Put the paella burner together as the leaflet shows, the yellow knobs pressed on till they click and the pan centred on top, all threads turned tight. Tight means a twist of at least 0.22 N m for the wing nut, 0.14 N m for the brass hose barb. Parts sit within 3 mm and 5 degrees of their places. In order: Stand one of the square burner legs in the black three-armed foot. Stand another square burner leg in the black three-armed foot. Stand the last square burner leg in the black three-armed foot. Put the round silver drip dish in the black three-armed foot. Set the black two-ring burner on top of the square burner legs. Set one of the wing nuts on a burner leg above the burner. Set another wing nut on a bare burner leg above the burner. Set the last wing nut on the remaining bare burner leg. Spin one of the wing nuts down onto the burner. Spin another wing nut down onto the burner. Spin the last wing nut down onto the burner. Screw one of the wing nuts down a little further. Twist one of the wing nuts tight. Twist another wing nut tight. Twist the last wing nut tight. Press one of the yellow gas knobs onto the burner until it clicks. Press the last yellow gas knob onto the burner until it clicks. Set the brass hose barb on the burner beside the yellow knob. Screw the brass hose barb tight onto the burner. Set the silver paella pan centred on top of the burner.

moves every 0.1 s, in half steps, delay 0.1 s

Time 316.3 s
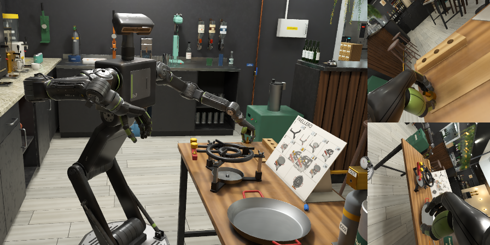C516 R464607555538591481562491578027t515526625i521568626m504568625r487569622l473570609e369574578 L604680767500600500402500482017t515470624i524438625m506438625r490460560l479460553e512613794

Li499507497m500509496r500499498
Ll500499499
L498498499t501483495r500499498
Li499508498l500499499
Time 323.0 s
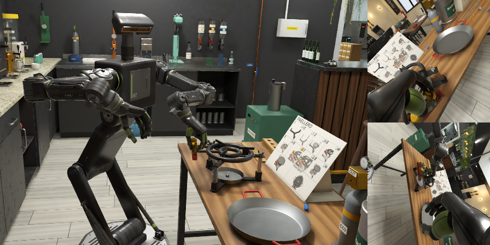C516 R464607555538591481562491578027t515526625i521568626m504568625r487569622l473570609e369573578 L519641624498600499404499527016t515470624i523438625m505439625r490457556l478458551e531597700

L500506503
L499510504
hold
L497508503502500501500
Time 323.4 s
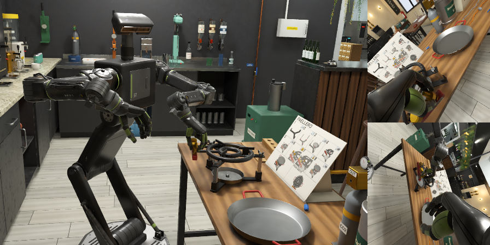C516 R464607555538591481562491578027t515526625i521568626m504568625r487569622l473570609e369573578 L519642624498600498404499527016t515470624i523439625m505439625r490457556l478458551e531597700

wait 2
L499506504
L499504504
hold
L498504506
L496504505
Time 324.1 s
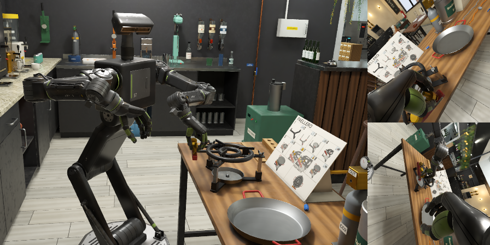C516 R464607555538591481562491578027t515526625i521568626m504568625r487569622l473570609e369573578 L519642624498600499404498527016t515470624i523438625m505439625r490457556l478458551e531597700

L495506503
hold
L494504500t501481494m500510496
L497504500
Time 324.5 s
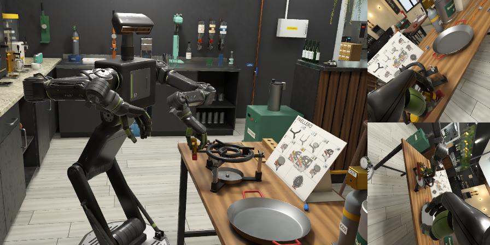C516 R464607555538591481562491578027t515526625i521568626m504568625r487569622l473570609e369573578 L519642624498600499404498527016t515470624i523438625m505439625r490457556l478458551e531597700

L500504500
L504502501
L505496504t501482494i499508497m500509496
L505496507t501480493i499508497m500509496
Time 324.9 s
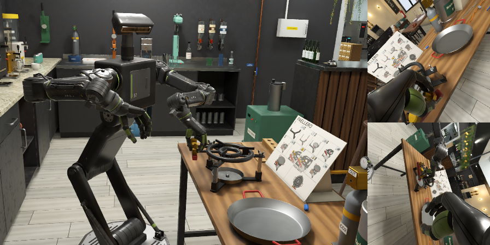C516 R464607555538591481562491578027t515526625i521568626m504568625r487569622l473570609e369573578 L519643623498600499404498527016t514471624i523439625m506439625r490457556l478458551e531597700

L503496508
L501496508
L498496509
hold
